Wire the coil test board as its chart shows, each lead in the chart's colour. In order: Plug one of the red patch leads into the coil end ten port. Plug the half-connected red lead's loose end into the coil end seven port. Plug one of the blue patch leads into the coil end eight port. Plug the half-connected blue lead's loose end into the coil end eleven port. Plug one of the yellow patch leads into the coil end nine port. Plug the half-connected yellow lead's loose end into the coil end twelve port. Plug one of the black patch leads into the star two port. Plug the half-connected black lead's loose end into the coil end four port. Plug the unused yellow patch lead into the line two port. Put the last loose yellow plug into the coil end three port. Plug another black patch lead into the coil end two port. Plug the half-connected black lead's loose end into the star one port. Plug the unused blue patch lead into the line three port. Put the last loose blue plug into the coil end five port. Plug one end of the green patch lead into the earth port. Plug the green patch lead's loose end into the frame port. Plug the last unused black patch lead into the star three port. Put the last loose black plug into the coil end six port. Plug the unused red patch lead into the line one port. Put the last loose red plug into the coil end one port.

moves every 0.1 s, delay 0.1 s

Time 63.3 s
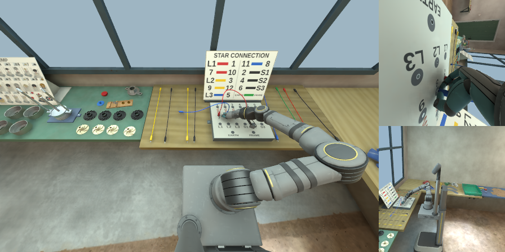C556 R556654378490572569401500486001t513529590i515547593m505538552e599583283 E500557

R502502501t504514492i504484489
R502501501t501505498i501494497
Rt500499500i500501500
Rt500498500
R501501501t500497500i500502500
R501500501t500497500i500502500
R500495502t500495500i499507499m500500502
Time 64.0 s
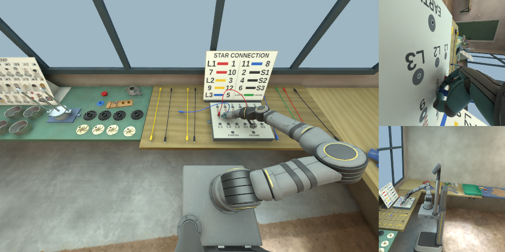C556 R556654378490572569401500486004t513527590i515549593m505538552e599583283 E500557

R500490503t501496501i499508499m500499504
R500490503t501498501i499506499m500498508
Ri500501500m500500506
Rt501501500i500499500m500499507
Rm500499505
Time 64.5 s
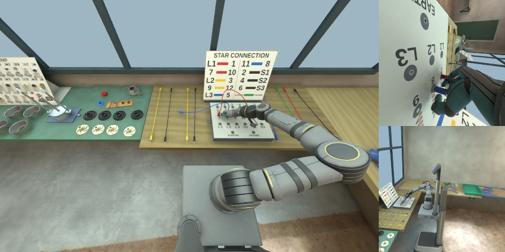C556 R556651378490572569401500486011t514523591i514557592m505537558e598581283 E500557

Rt501500500m500500506
Rt500502500i500497500m500501504
R499500504t501504500i501495500m500501502
R497500506t500504500i500495500m499501501
Rt500503500i501495500
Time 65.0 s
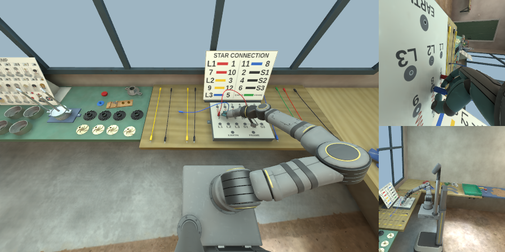C556 R556651378490572569401500486007t514525591i515554592m506536562e598581283 E500557

Rt500502500i501495500
Ri501495500m500500502
Rt500498499i500499499
Rt501504497i501494496m500500501
Rt501512493i502488492m500500499
Rt502517491i503485489m500500498
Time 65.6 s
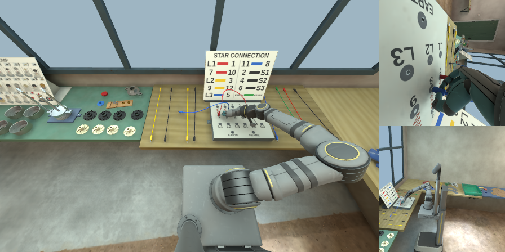C556 R555651379490572569401500486003t515527590i516548591m505536560e598581283 E500557

Ri503486490m500500498
Rt502517491i503484490m500500498
Rm500500497
hold
R501502503t502518490i504483488m500500498
R502503502t502519489i504482487m500501498
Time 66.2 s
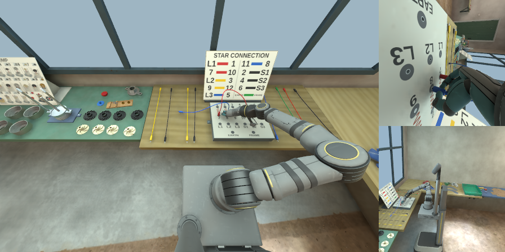C556 R555651379490572569401500486001t515528590i515547591m505536555e598581283 E500557

R503505501
R502508500
R501509500
R502509499
R504508498
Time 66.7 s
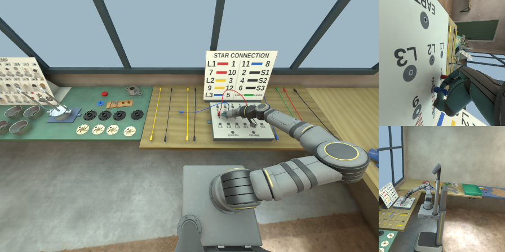C556 R556652378490572569401500486001t513529589i515548592m505537553e598582283 E500557

R505507500
R506508503i504481486
R504508505
R502507505
R501506504t505517491i505479485
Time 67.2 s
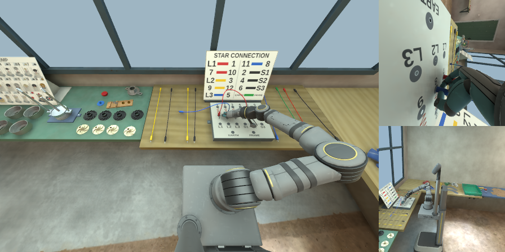C556 R556653379490572569401500486001t513530589i515549592m505538553e599583284 E500557

R502507502
hold
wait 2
R502503502
R502501502e498497502
R502499502
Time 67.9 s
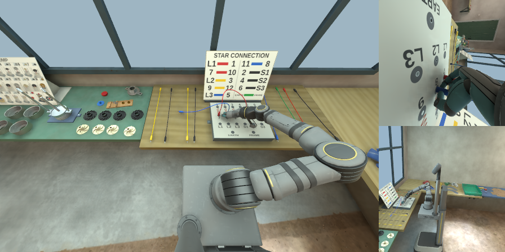C556 R556653379490572569401500486001t513530589i515549592m505538553e599583284 E500557

R502498502
hold
Rt504517489i505480485
hold
hold
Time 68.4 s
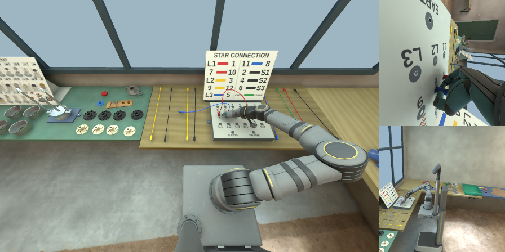C556 R556653378490572569401500486001t514530589i515548592m505538553e598582283 E500557

R502499501t501509495i502489493
R502498501t499500500i500499500
R502498500t499499500i499501500
Rt499498500
R501498499t500497500i499501499
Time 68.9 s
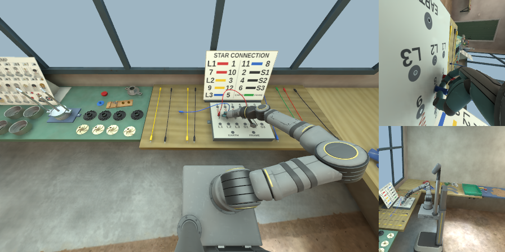C556 R556653378490572569401500486002t514529590i516550593m505538553e598581283 E500557

R501498499t500497500i500501499
R501497497t500492501i499508498m500499503
R501495496t500494501i499508498m500500505
R501492492i499506499m500500505
R500488489499500500500i500501500m500500505
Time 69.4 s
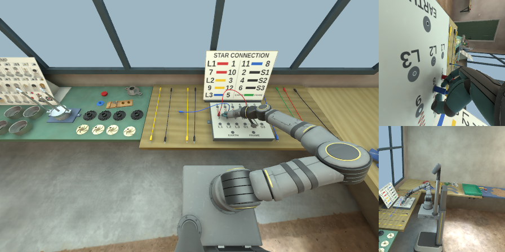C556 R557651377490572569401500486012t514522590i514557591m505537556e598581282 E500557

R495485487497503500500m500500504
R489484487494508499500m500500504
R478487488489514499500i500499500m500500502
R468490490485519499500
R460495492481523500500
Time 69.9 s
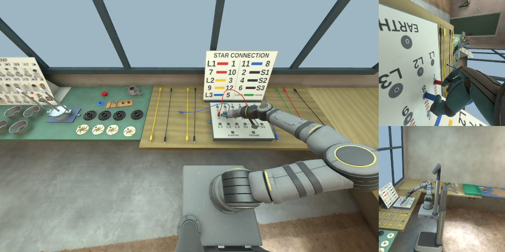C556 R554646372496576565400500494014t514521590i514558591m505537562e594572277 E500557

R455498494479526501500
R454501496478528504500
R453502498479529507500
R455503501481529510500
R456502504482529511500
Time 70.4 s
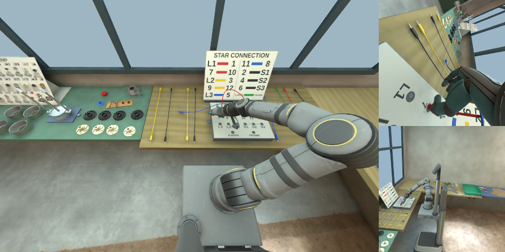C556 R536645368514592536405502532014t514521591i514558591m505537562e573554285 E500557

R459500509484530513500
R461498513486530514500
R465497517489531515500
R467497519490531515500
R470498522492531515500
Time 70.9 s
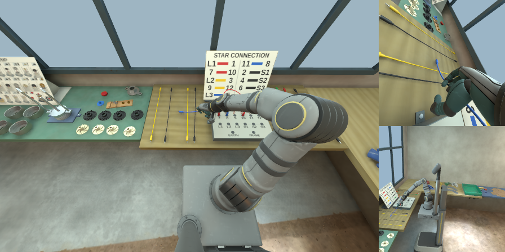C556 R518646370505600507429499570014t514521591i514558591m505537562e556549294 E500557

R472499523493531515500
R475501524494531515500
R477503524495532516500
R479505524496532516500
R480508524497532516500
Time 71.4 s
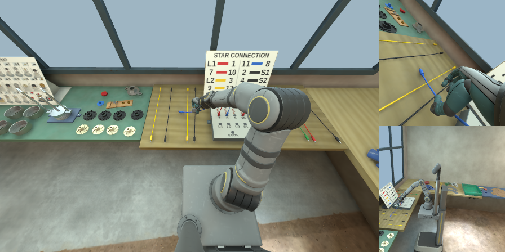C556 R505646380484599498470497595014t514521591i514558591m505537562e544550300 E500557

R482510525498532515500
R483512526499531515500
R486511524500528513500
R489510521501524511500e483512515
R492507516502518508500
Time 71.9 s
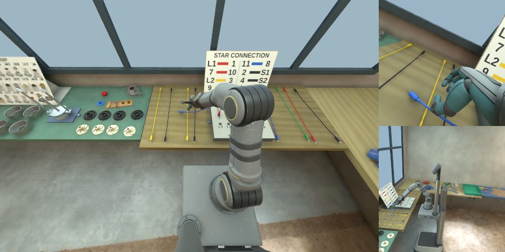C556 R496650391462592507517499598014t514521591i514558591m505537562e532555307 E500557

R495504511501512505500
R498502506
hold
hold
hold
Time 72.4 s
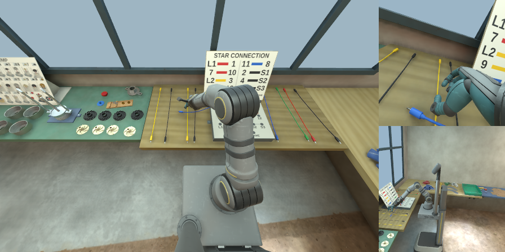C556 R494652396457589515534500594014t514521591i514558591m505537562e528558310 E500557

R498502496t500498500i500502500
R495504491501501501500
R490507484501501502500
R486510479502502503500
R485513480501501503500
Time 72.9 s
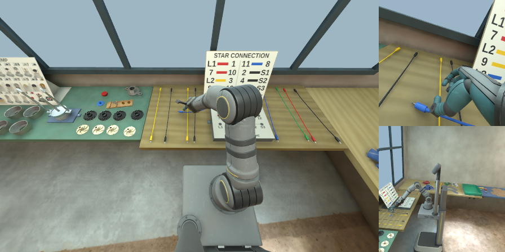C556 R491654392456589516535500594016t514519590i514560591m505537562e530558310 E500557

R487515483501501503500
R491513491
R495510496
hold
hold
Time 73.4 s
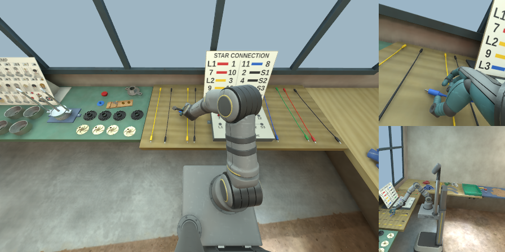C556 R487660387454587518536500593016t514519590i514560591m505537562e531560313 E500557

hold
hold
R498507506499499499500t500505500i500495500
R496513510499499498500
R495515510499499498500i500495500
R498511506i501495500
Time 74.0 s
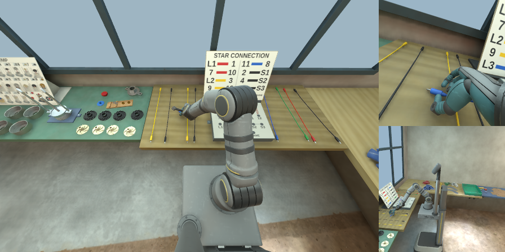C556 R486663389455588517536500593011t514523591i514556592m505537562e530562315 E500557

Ri501495500
R501502500t501502500i501495500
Rt500503500i500495500
Rt500503500i500495500
Rt500503500i500495500
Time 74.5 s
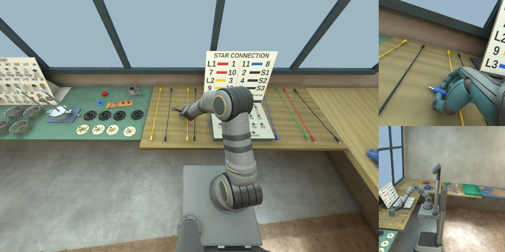C556 R485665389456588517535500594004t514526591i515549592m505537562e529564317 E500557

Rt500500499i500499499
Rt501504497i501495496m500500499
Rt501508495i502492494m500500497
Rt501510495i502491495
Rt501510496i502490496m500500497
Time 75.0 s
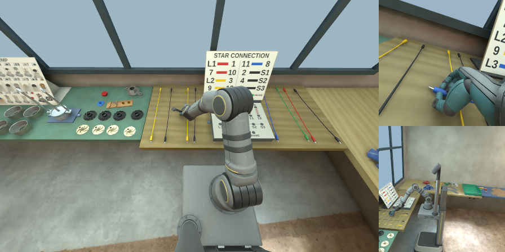C556 R485665389456588517535500594002t515527590i516547591m505537560e529564317 E500557

Ri501490495m500500497
Rt501509496i501491495
R501496500t501508497i501493496m500500497
R501492500t501505498i499496497
R500489500m500500498
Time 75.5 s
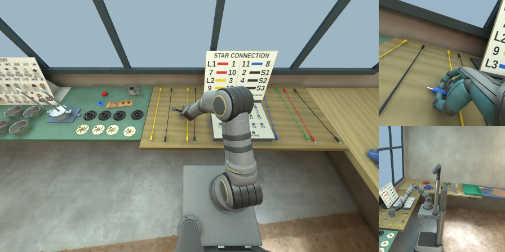C556 R485664389456588517535500594002t515527590i517546592m505537556e529564316 E500557

R500489500m500500498
Rm500500498
hold
Ri500495498m500501499
hold
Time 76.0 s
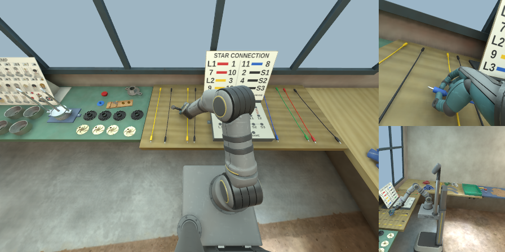C556 R485661389456588517535500594002t515527590i516546591m505537553e529562314 E500557

Rt501507497i501494497
hold
R501499500t501508497i502493496
R500497496501498499500t501509496i501491495
R499495490502496498500
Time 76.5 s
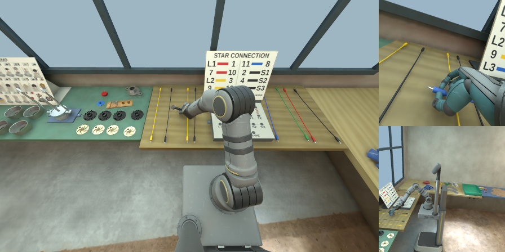C556 R485661389456588517535500594002t515527590i517546592m505538553e529562314 E500557

R496491478504491496500
R494487466507487494500
R493484456509481492500t500507497i501493496
R494483450511476490500
R496486452512473489500t501508497i502492496
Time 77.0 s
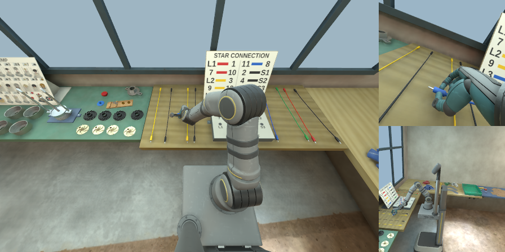C556 R483657377460590517518489598002t515527590i515546592m505538553e531557309 E500557

R499490457512472488500t501510496i502491495
R503494467512472489500t501511495i502489494
R507497475511473489500t502513494i501488492
R511499483511474489500t502514493i501487491
R514500489510475489500
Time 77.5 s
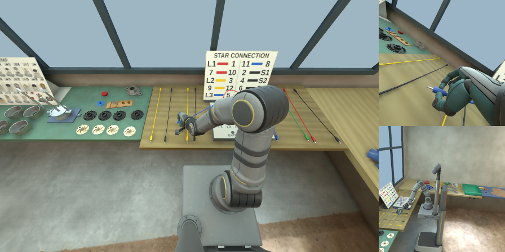C556 R485653361468593520474472592002t515527591i516546592m505538553e536550300 E500557

R517500494511476489500t502510495i502491494m500500499
R520500497511476490500t501507497i501493496
R522499497511477491500
R524498498512478491500
R527495497513479492500
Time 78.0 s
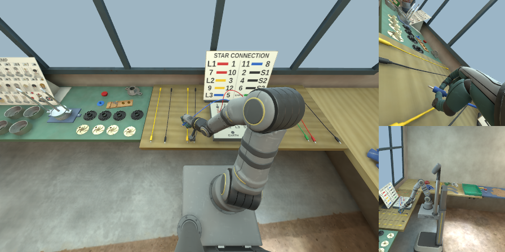C556 R493653359474593525439464571002t515527591i515546592m505538552e542550299 E500557

R530494495514479492500
R534491492514479493500
R538490489515480494500
R543488485515480495500m500500501
R547486482516480496500t501509496i502491495
